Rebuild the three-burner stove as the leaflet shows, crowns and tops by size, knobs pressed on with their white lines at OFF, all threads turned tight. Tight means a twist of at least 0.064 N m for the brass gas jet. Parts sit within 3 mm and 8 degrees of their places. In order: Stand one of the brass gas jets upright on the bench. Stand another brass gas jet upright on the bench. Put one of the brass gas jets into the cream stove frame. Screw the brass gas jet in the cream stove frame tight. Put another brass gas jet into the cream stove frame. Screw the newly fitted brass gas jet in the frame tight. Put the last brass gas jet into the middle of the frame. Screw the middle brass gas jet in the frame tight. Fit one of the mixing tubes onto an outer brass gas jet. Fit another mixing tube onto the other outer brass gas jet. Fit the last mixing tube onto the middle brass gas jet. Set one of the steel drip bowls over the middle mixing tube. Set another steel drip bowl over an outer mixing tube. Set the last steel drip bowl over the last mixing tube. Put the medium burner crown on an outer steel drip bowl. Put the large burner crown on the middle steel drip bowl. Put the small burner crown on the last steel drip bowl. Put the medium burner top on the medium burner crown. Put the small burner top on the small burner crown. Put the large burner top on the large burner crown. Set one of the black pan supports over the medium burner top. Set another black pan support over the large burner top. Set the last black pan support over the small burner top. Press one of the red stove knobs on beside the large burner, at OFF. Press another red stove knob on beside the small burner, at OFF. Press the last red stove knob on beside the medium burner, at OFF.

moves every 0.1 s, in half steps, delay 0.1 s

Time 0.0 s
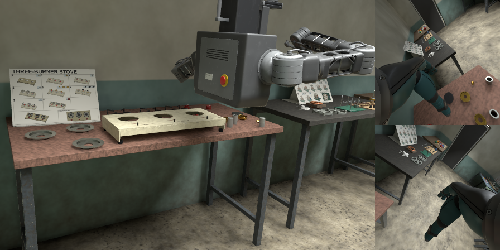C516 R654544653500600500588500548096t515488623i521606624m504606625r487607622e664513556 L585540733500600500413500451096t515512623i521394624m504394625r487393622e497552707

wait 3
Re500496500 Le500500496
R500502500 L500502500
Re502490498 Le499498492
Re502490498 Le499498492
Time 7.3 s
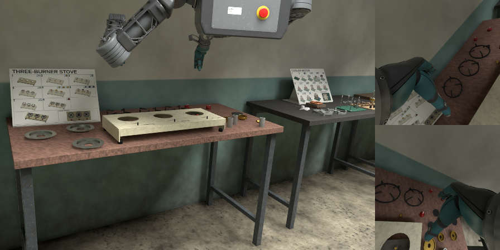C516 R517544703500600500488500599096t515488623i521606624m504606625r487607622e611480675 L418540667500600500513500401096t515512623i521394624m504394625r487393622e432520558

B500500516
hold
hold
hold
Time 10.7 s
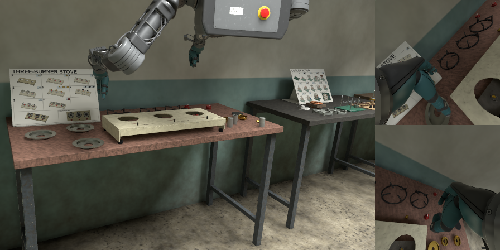C516 R511544701500600500483500598013t517526606i518564606m506543573r490541565e606480678 L403578639500600500518500402096t515512623i521394624m504394625r487393622e448522537

R498502496496502504500i499505502
R493508489491504509500m500500501
R486514480482506516500e506512497
R478518470475510523500e510512497
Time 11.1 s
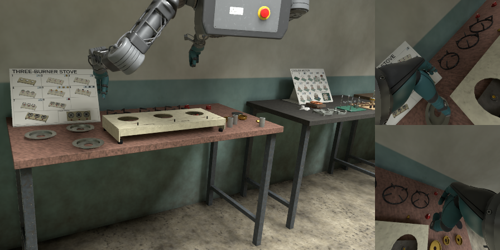C516 R510545700497600498484502599015t517525606i517568608m506543574r490540566e606480678 L403578639500600500518500402096t515512623i521394624m504394625r487393622e448522537

R473516463467514530500e514516496
R469514455460520537500e517522494
R462510450451524542500e521528491
R456502449443530549500e525532489
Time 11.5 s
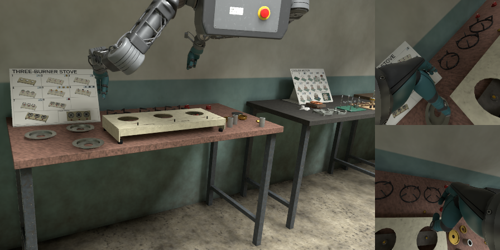C516 R503548691473593474492524597015t517525606i517568608m506543574r490540566e610485677 L403577639500600500518500402096t515512623i521394624m504394625r487393622e448522537

R452492449436536554500e527534489
R452476453428544557500e531536486
R451460463420550560500e534538482
R457444481412556561500e536542478
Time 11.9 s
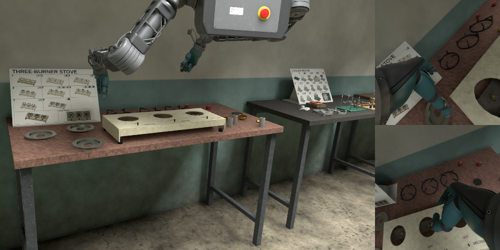C516 R494546681439564453499558581015t517525606i517568608m506543574r490540566e614490675 L403578639500600500518500402096t515512623i521394624m504394625r487393622e448523537

R464432504405562564500e537542475
R479426531399568564500e541544473
R495424557393572565500e543542471
R518428584389574565500e544542467
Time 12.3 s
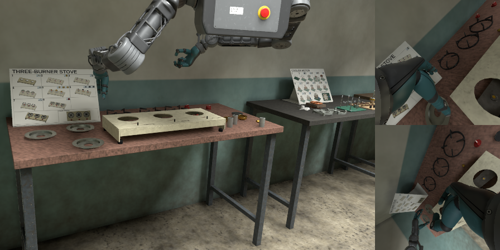C516 R485531681406502466490594532016t517525606i517568608m506543574r490540566e621498670 L403578639500600500518500402096t515512623i521394624m504394625r487393622e448522537

R543440612387578566500e544540465
R572462631385580566500e546540460
R597486642385580568500e545538458
R624514645387582570500e545536456
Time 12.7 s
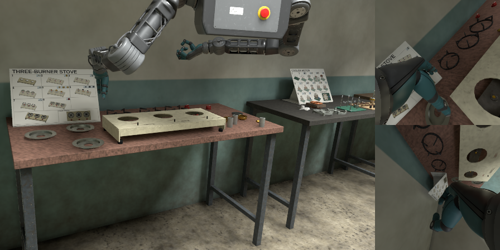C516 R492517704416459535449582474016t517525606i517568608m506543574r490540566e630506664 L403578639500600500518500402096t515512623i521394624m504394625r487393622e448522537

R647542640392584571500e545534454
R668568623398586570500e543530453
R681588602403588570500e543524455
R688606575411588567500e541520455
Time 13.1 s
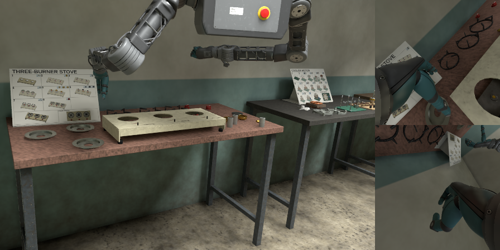C516 R522524734472483594406522476016t517525606i517568608m506543574r490540566e638512656 L403577639500600500518500402096t515512623i521394624m504394625r487393622e448522537

R689618546421588564500e539518457
R685622518428590559500e535514458
R678620493436588554500e534510462
R666612472445586547500e532508464
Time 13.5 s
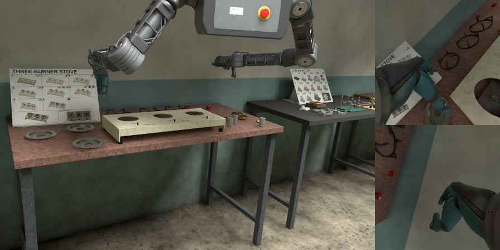C516 R566552745531545584413479544016t517525606i517568608m506543574r490540566e648516645 L403577639500600500518500402096t515512623i521394624m504394625r487393622e448522537

R652602456452582538500e528506466
R634590444457578531500e525504469
R618578438465570526500e523500473
R601566438470564520500e519500476
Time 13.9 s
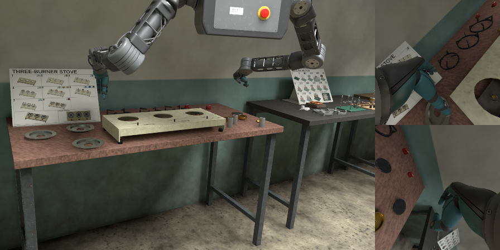C516 R597573734549577540456483588016t517525606i517568608m506543574r490540566e654516639 L403577639500600500518500402096t515512623i521394624m504394625r487393622e448522537

R586552440476556515500e516500480
R568540446479548511500e514500484
R553530453485538508500e511500487
R538520463489528505500e507500491
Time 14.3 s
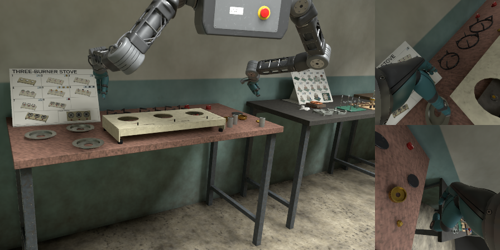C516 R612583723550586511489494599016t517525606i517568608m506543574r490540566e657516636 L403578639500600500518500402096t515512623i521394624m504394625r487393622e448522537

R523514475492518503500 L500500500
R511508489496510500500
R504502498
hold
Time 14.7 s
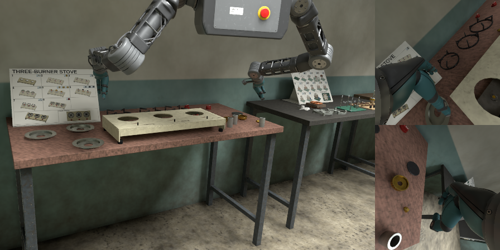C516 R618587717548588499503500600016t517525606i517568608m506543574r490540566e658516634 L403578639500600500518500402096t515512623i521394624m504394625r487393622e448522537

hold
hold
R500526500
R500554500
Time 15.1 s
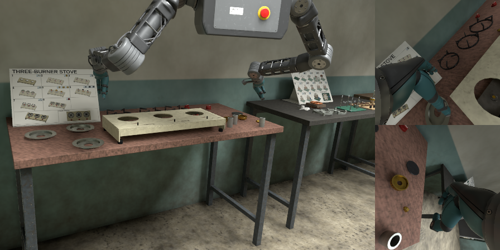C516 R618587717549587498504500600016t517525606i517568608m506543574r490540566e658516634 L403578639500600500518500402096t515512623i521394624m504394625r487393622e448522537

R500584496498498500500
R500596498
R500590498
R500568498
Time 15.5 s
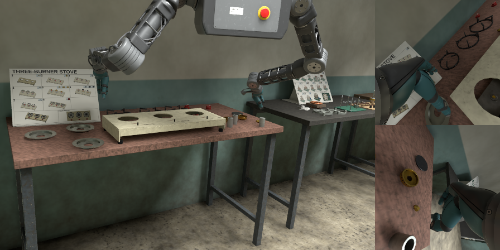C516 R618603717549587498503501600016t517525606i517568608m506543574r490540566e653521633 L403578639500600500518500402096t515512623i521394624m504394625r487393622e448522537

R500536500
R502514500
hold
hold
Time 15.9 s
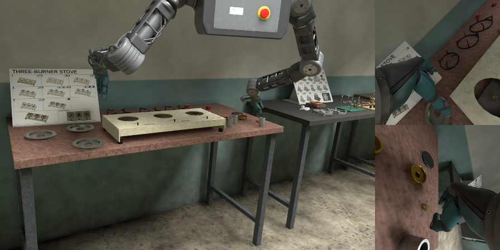C516 R618610716549587498503501600016t517525606i517568608m506543574r490540566e648524633 L403578639500600500518500402096t515512623i521394624m504394625r487393622e448522537

hold
R499520506500508500500e479506511
R497540508502516500500e457516515
R493548507502518500500e449520514
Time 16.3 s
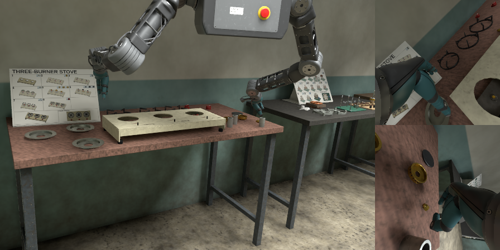C516 R618614717548587496508500600016t517525606i517568608m506543574r490540566e645526635 L403578639500600500518500402096t515512623i521394624m504394625r487393622e448522537

R494542503502512500500
R498536502500506500500
R500532502
R500520500
